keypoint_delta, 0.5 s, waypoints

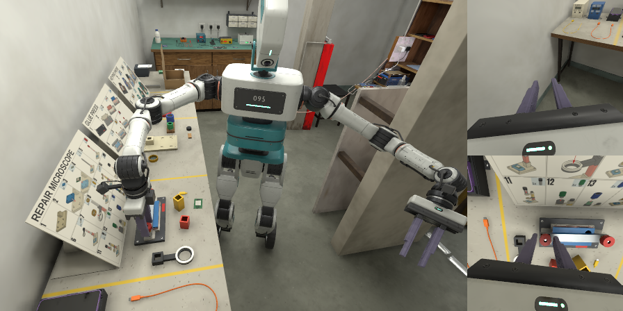R -253 684 492, 0 100 0, -9 0 100, 42. L 534 608 362, -51 60 -62, -77 0 63, 35. Base. Camera 1596, 3 60 80, 100 -5 0

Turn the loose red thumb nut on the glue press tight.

R500501500552499538448500463 L500500500 B500500500
